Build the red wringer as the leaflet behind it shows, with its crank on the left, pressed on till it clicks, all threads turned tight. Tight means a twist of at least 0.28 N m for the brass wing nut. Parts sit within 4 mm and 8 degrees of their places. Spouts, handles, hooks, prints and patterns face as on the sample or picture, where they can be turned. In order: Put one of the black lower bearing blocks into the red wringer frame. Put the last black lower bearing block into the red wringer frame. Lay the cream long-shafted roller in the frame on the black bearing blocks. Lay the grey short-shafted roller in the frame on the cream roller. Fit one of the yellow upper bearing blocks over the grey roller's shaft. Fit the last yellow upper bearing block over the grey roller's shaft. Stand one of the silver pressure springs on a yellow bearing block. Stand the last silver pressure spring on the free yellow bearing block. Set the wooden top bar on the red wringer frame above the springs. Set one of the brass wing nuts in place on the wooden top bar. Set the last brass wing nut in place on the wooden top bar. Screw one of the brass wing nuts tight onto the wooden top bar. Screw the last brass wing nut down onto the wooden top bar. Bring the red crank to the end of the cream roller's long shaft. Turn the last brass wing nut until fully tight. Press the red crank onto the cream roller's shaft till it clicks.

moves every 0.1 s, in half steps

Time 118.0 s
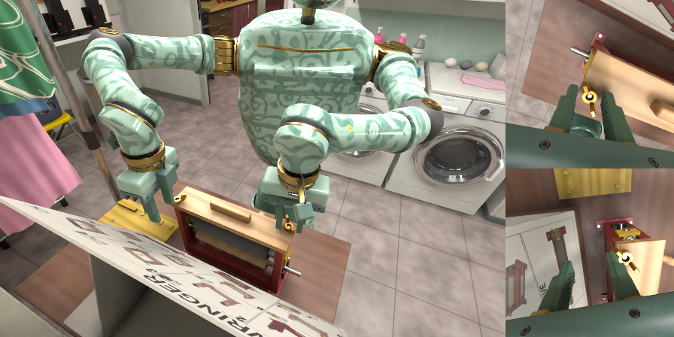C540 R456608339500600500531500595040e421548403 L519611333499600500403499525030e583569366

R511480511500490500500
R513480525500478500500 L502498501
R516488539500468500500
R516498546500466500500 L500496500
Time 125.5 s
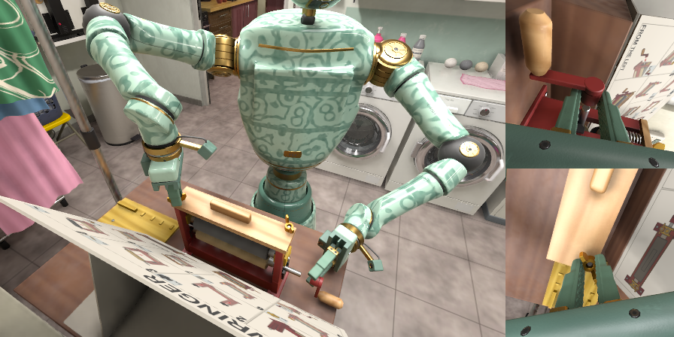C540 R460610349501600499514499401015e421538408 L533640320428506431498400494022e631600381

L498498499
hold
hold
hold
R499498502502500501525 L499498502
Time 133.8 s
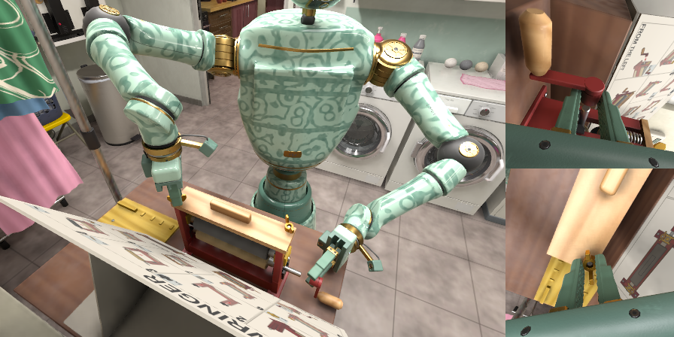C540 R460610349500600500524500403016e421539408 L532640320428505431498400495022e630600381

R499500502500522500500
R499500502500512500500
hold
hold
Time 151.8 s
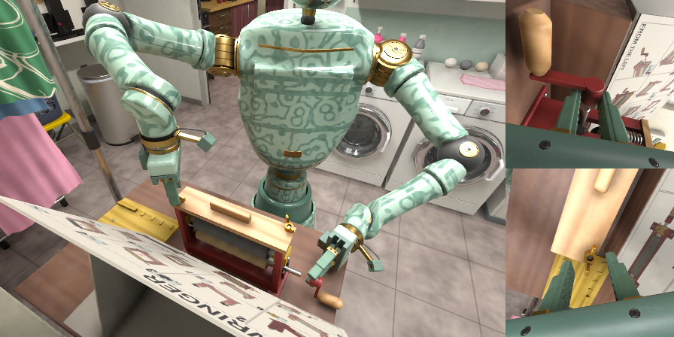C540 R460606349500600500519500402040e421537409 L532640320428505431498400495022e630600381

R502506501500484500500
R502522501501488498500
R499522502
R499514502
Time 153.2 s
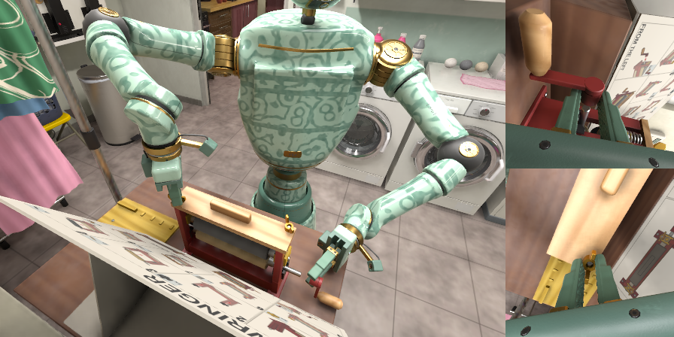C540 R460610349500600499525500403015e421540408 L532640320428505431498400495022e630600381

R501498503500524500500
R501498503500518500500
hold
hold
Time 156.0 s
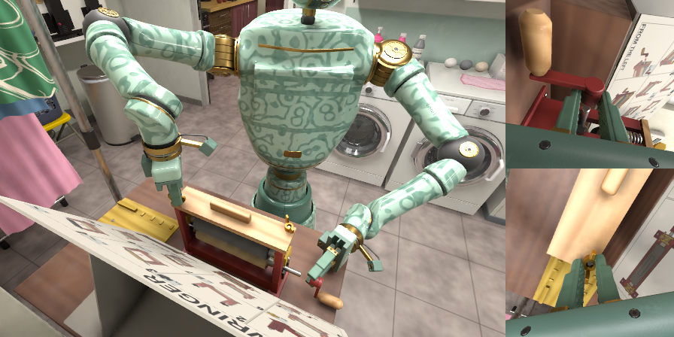C540 R460610349500600500526500403015e420540408 L532640320428505431498400495022e630600381

R499498502500508500500
R499498502500520500500
R499498502500522500500
hold
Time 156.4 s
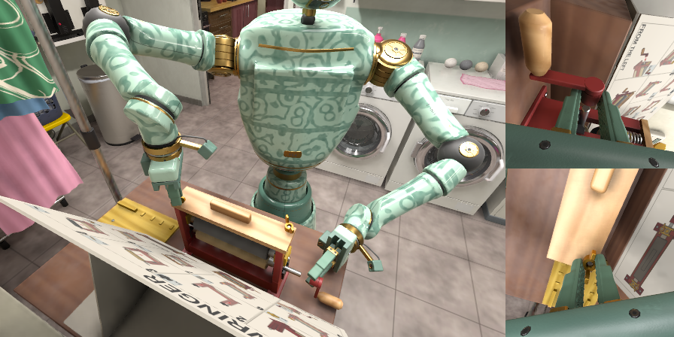C540 R460610349500600500514500401015e421539408 L533640320428505431498400495022e630600381

hold
R501498503500500500525
hold
hold
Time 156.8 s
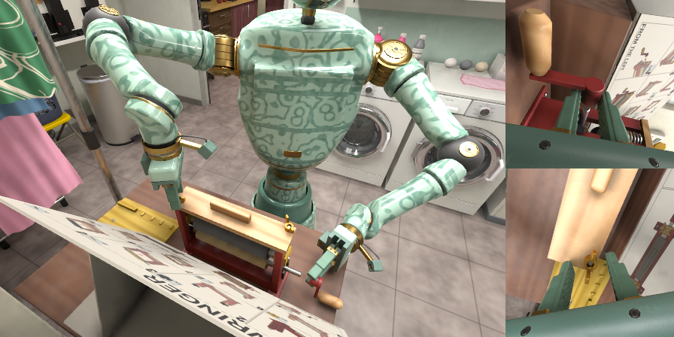C540 R460610349500600500514500401040e421539408 L532640320428505431498400495022e630600381

R500500500
R500498500
R500492500
R499482502
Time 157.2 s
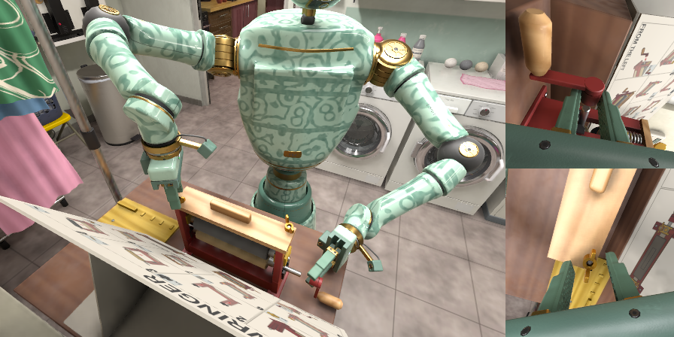C540 R460609349500600500514500401040e421539408 L532640320428505431498400495022e630600381

R499476502500492500500
R502476501500486500500
R502494501500486500500
R499516502500486500500
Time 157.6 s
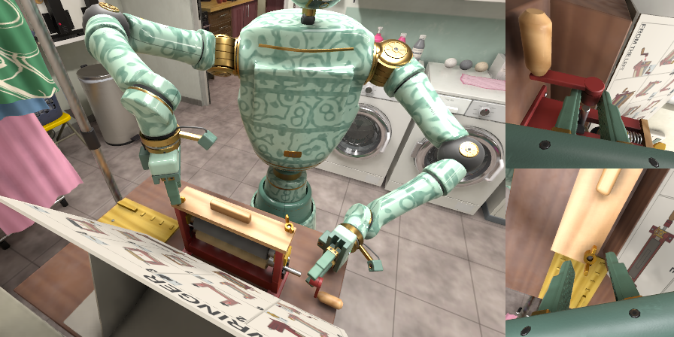C540 R461606349500600500522500402040e421538409 L532640320428505431498400495022e630600381

R499524502500490500500
R499518502
R500510500
hold
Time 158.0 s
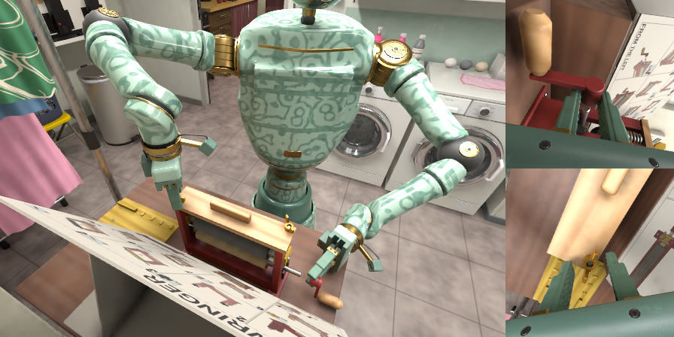C540 R460610349500600500526500403040e420540408 L532640320428505431498400495022e630600381

hold
R501498503500500500460
hold
hold
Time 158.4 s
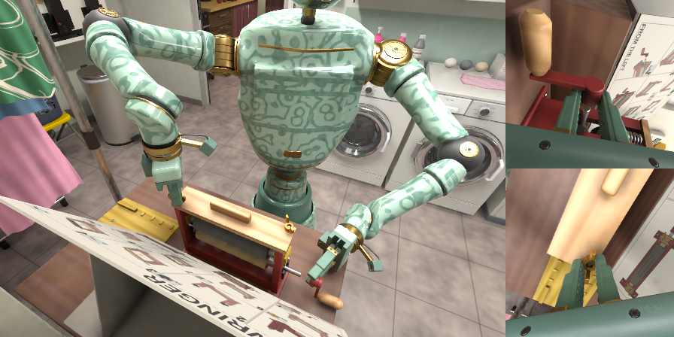C540 R461610349500600500526500403015e420540408 L532640320428505431498400495022e630600381

hold
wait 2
R499500502500504500500
R499500502500514500500e504490502
R499500502500522500500
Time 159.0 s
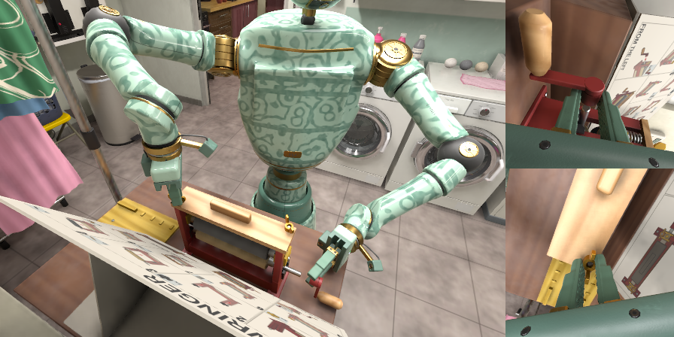C540 R460610349500600500519500402015e421539408 L532640320428505431498400495022e630600381

R499500502500518500500
hold
hold
R499500502500500500525
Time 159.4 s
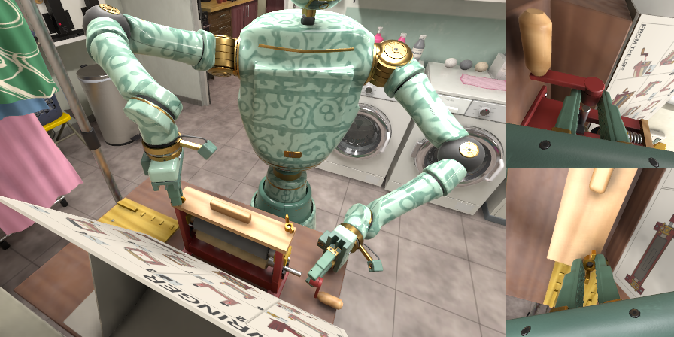C540 R460610349500600500513500401015e421538408 L532640320428505431498400495022e631600381

hold
hold
hold
R502496501
R502490501
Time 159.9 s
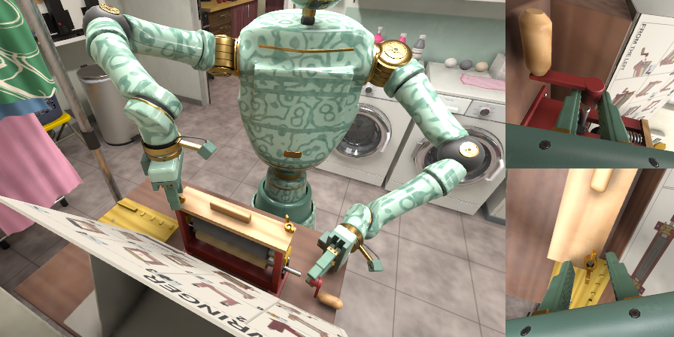C540 R460610349500600500513500401040e421538408 L532640320428505431498400495022e631600381

R500482500500498500500
R500476500500492500500
R499476502500486500500
R499494502500484500500
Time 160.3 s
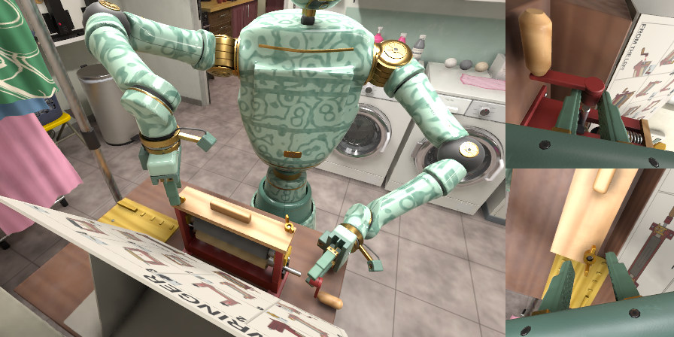C540 R460606349500600500519500402040e421537409 L532640320428505431498400495022e631600381

R501516503500486500500
R502524501500492500500
R500518500
R499508502
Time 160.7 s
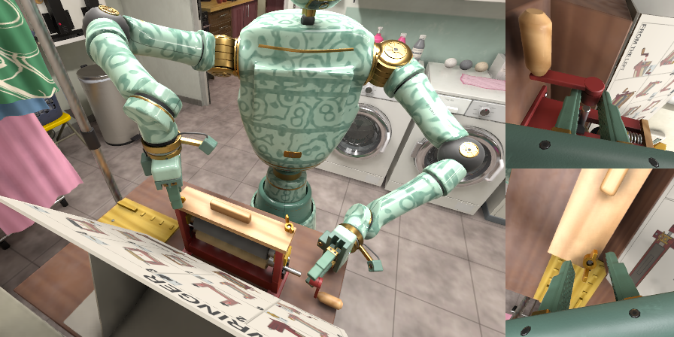C540 R461609349500600500526500403040e421539408 L532640320428505431498400495022e631600381

R499502502
hold
R500500500500500500460
hold
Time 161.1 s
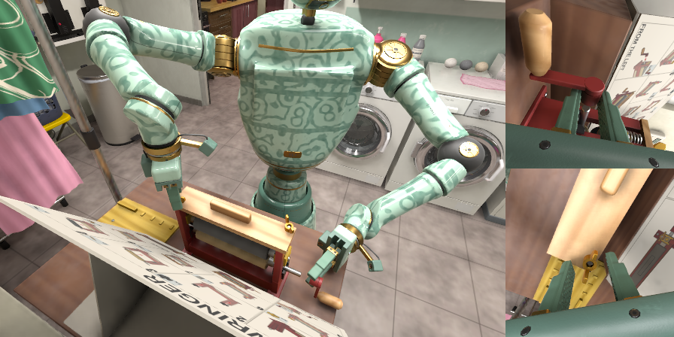C540 R460610349500600500526500403025e421539408 L532640320428505431498400495022e631600381

hold
hold
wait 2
R501498503500502500500
R501498503500514500500
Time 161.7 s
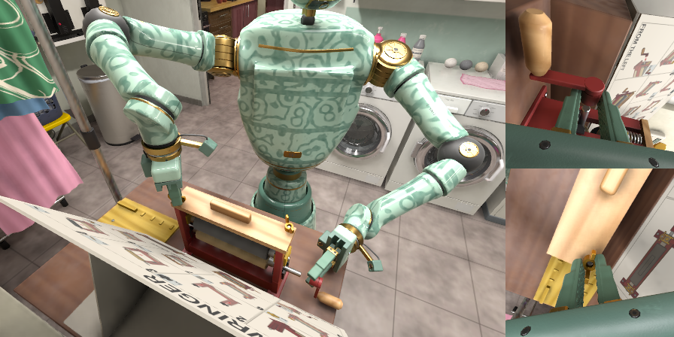C540 R460610349500600500524500403015e421539408 L532640320428505431498400495022e631600381

R501498503500524500500
R501498503500518500500
hold
hold
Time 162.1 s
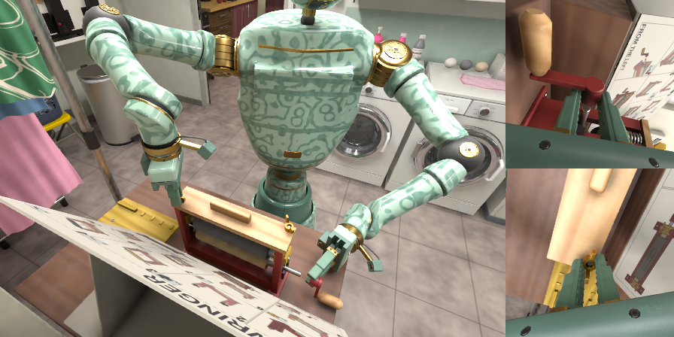C540 R460610349500600500513500401015e421538408 L532640320428505431498400495022e631600381

R501498503500500500525
hold
hold
hold
R500498500
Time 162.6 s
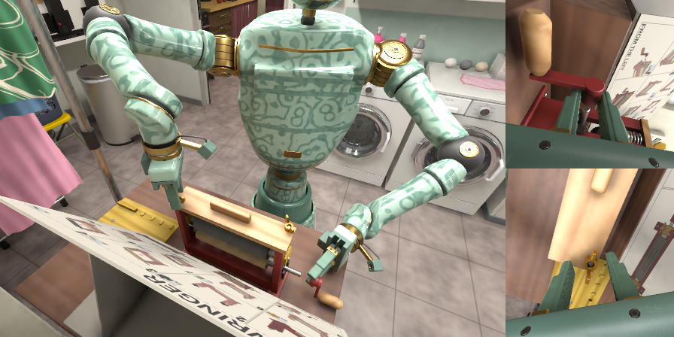C540 R461610349500600500513500401040e421538408 L532640320428505431498400495022e631600381

R500492500
R500482500500498500500
R500476500500492500500
R499476502500486500500
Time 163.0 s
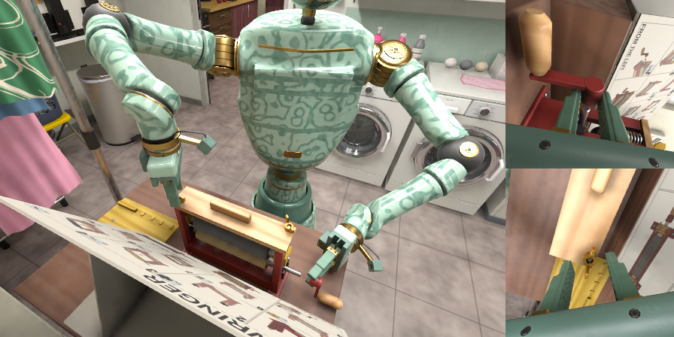C540 R460607349500600500515500401040e421537409 L532640320428505431498400495022e631600381

R499496502500484500500
R501516503500486500500
R501522503500492500500
R500518500
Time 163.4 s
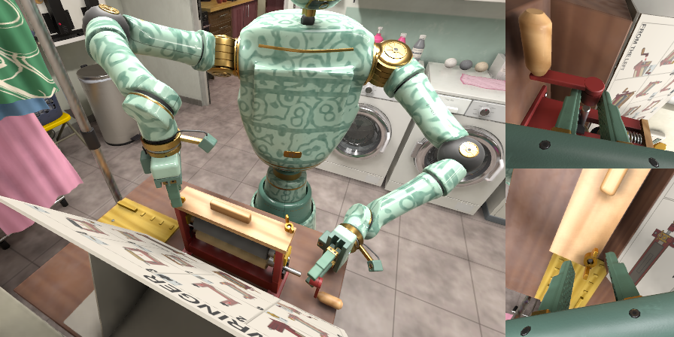C540 R460609349500600500526500403040e421539408 L532640320428505431498400495022e631600381

R500510500
hold
hold
R499498502500500500460
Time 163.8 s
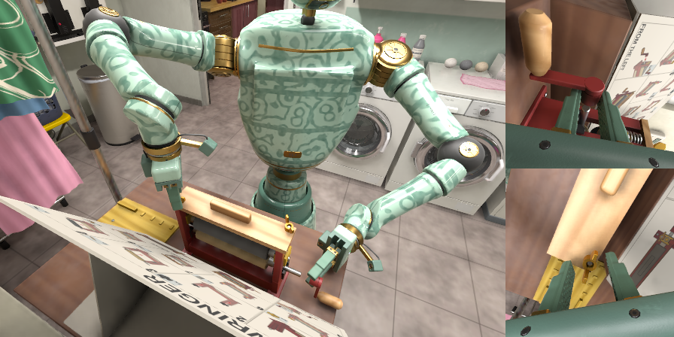C540 R460610349500600500526500403040e421539408 L532640320428505431498400495022e631600381

hold
hold
hold
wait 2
R499500502500508500500
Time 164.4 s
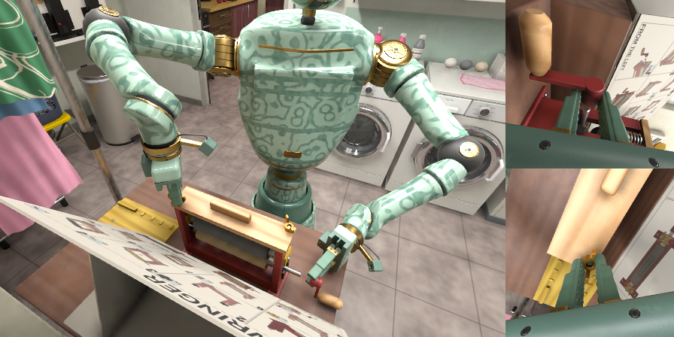C540 R460610349500600500526500403015e421539408 L532640320428505431498400495022e631600381

R499500502500520500500
R499500502500522500500
hold
hold
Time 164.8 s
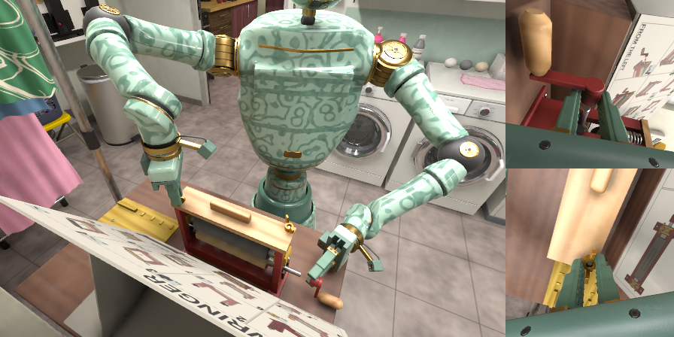C540 R460610349500600500514500401015e421539408 L533640320428505431498400495022e631600381

R499500502500500500525
hold
hold
R502498501
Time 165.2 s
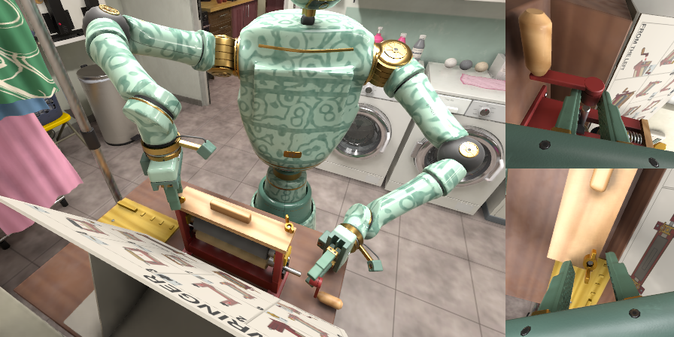C540 R460610349500600500514500401040e421539408 L532640320428505431498400495022e631600381

hold
R502490501
R499482502
R499476502500494500500
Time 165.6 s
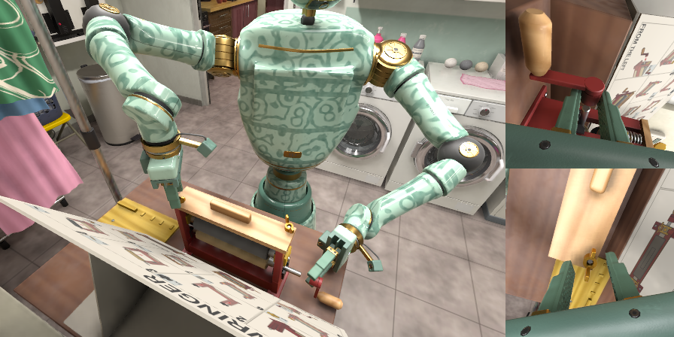C540 R460608349501600500514500401040e421538408 L532640320428505431498400495022e631600381

R500476500500486500500
R500494500500484500500
R501516503500486500500
R501524503500490500500
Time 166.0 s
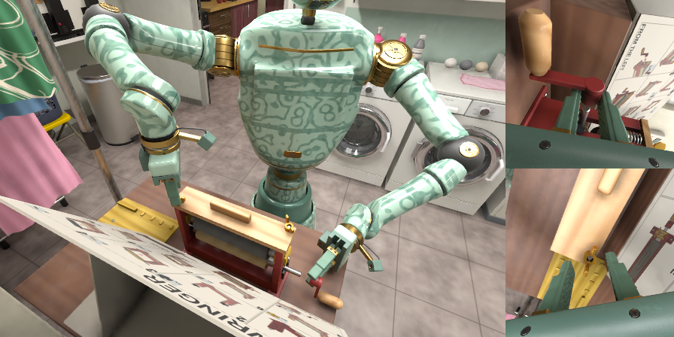C540 R461607349501600500524500403040e421538409 L532640320428505431498400495022e631600381

R500518500
hold
R499502502
R499500502500500500460
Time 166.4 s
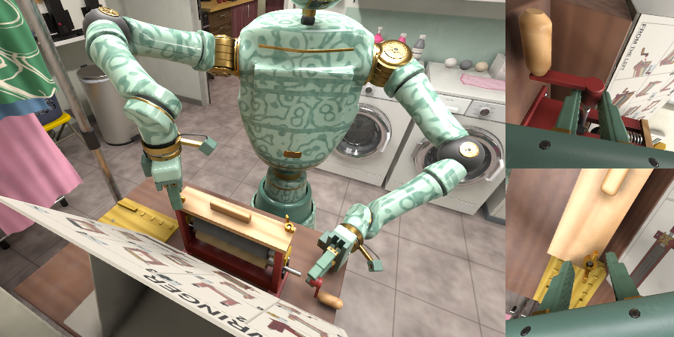C540 R460610349500600500526500403040e421540408 L532640320428505431498400495022e631600381

hold
hold
hold
hold
hold
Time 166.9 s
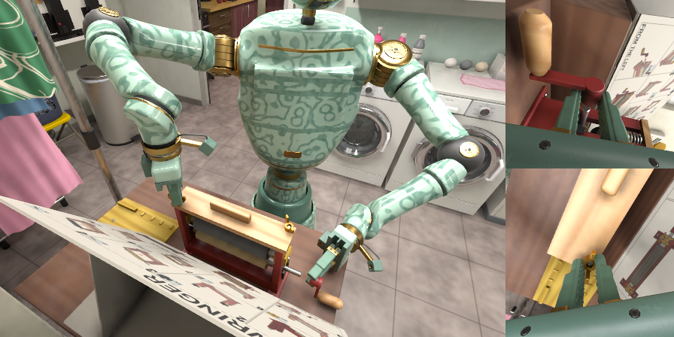C540 R461610349501600500526500403015e421540408 L532640320428505431498400495022e631600381

R499498502500504500500
R499498502499514502500
R499498502499524502500
R499498502500518500500
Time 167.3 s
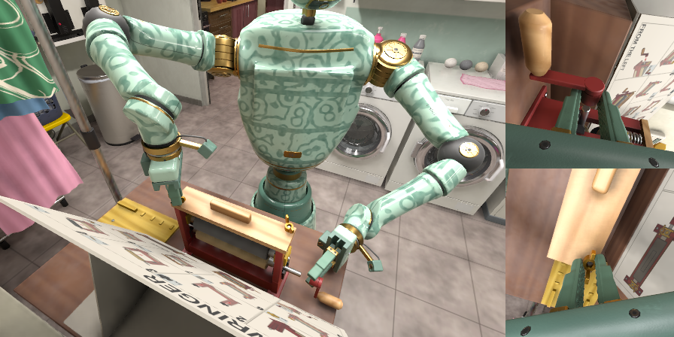C540 R461610349501600500515500401015e421539408 L532640320428505431498400495022e631600381

hold
hold
R499498502500500500525
hold
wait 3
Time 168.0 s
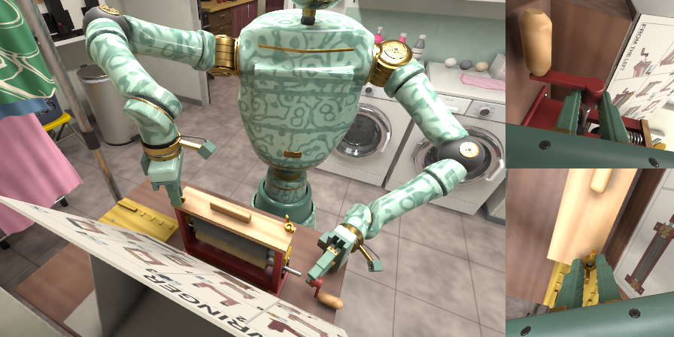C540 R460610349501600500514500401030e421539408 L532640320428505431498400495022e631600381

hold
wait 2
R502496501
R500488500
R500478500499496502500
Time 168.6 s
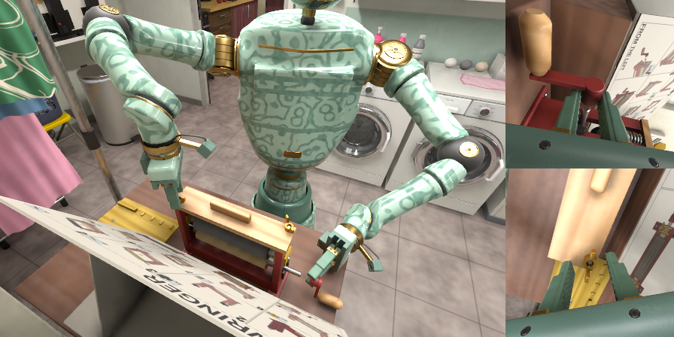C540 R460609349501600500513500401040e421538408 L532640320428505431498400495022e631600381

R501472503499490502500
R501484503500486500500
R499508502500484500500
R500522500500488500500
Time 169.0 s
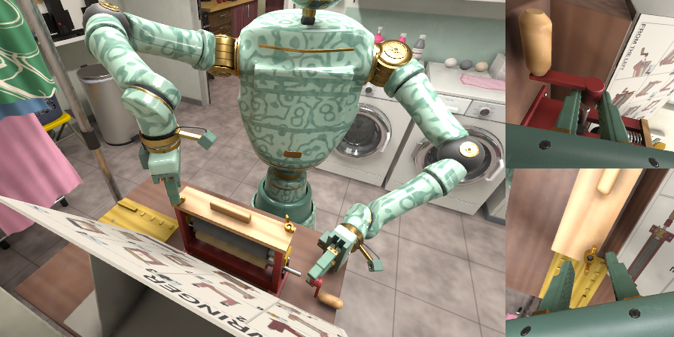C540 R460606349500600500523500403040e421538409 L532640320428505431498400495022e631600381

R500522500500494500500
R501514503
hold
hold
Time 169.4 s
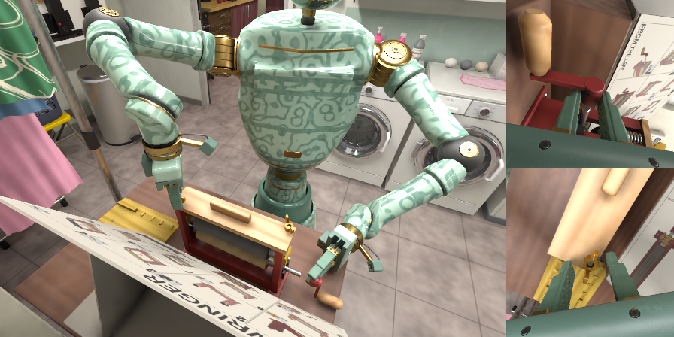C540 R461610349500600500526500403040e421540408 L532640320428505431498400495022e631600381

R500498500500500500460
hold
hold
R499500502
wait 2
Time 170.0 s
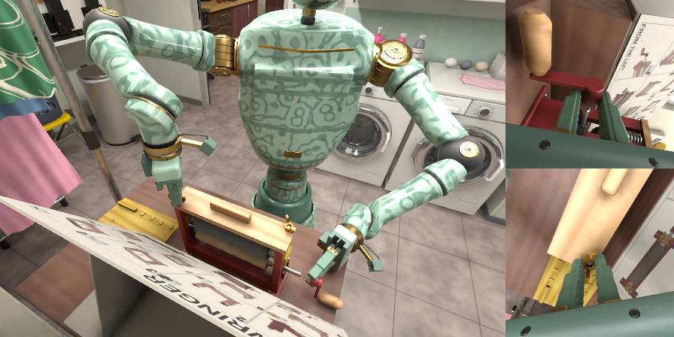C540 R460610349500600500526500403015e421540408 L533640320428505431498400495022e631600381

R499500502500502500500
R499500502500514500500
R499500502500524500500
R499500502500518500500
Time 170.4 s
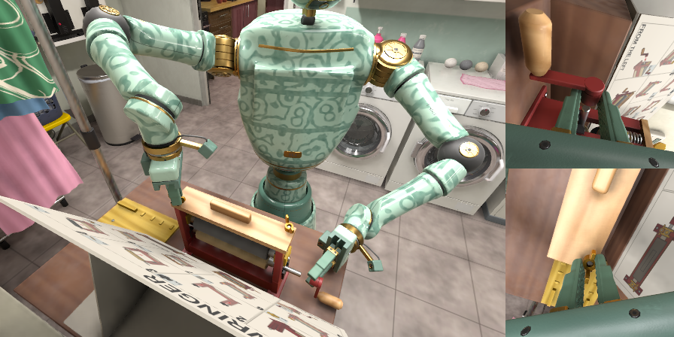C540 R460610349500600500516500401015e421539408 L533640320428505431498400495022e631600381

hold
hold
R499500502500500500525
hold
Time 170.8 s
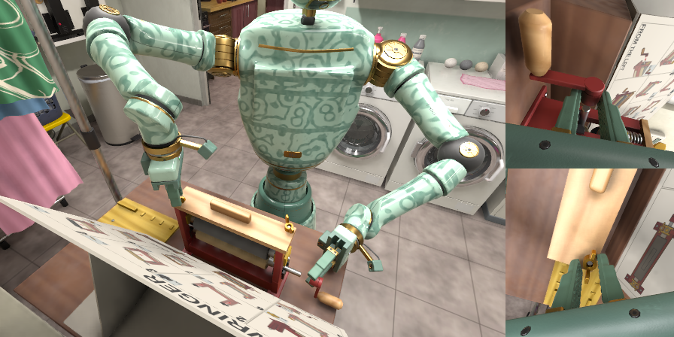C540 R460610349500600500513500401036e421539408 L532640320428505431498400495022e631600381

hold
hold
R502498501
R502490501
R500482500500498500500
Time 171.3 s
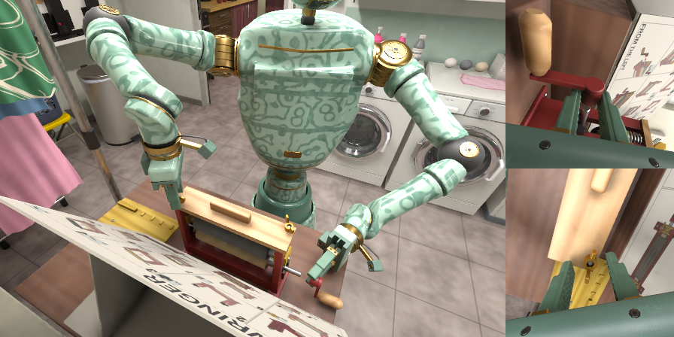C540 R460609349500600500513500401040e421538408 L532640320428505431498400495022e631600381

R500476500500492500500
R499476502500486500500
R501494503500486500500
R501514503500486500500
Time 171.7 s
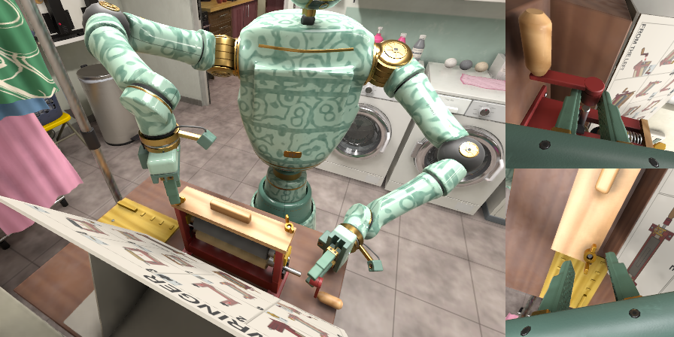C540 R460606349500600500522500402040e421538409 L532640320428505431498400495022e631600381

R500522500
R500518500
R499512502
hold
